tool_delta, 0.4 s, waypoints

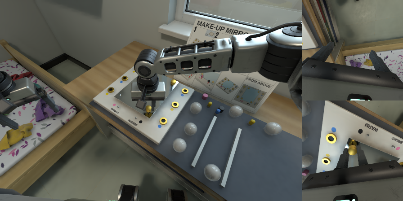R -10 427 298, 0 100 0, -100 0 -2, 24. L -363 353 214, 0 100 0, -84 0 -55, 104. Base. Head 5 52. Camera 509, 0 79 62, 100 0 0

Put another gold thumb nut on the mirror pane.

R501500518500500500476 L500499499501500500500 B500500500 E499499
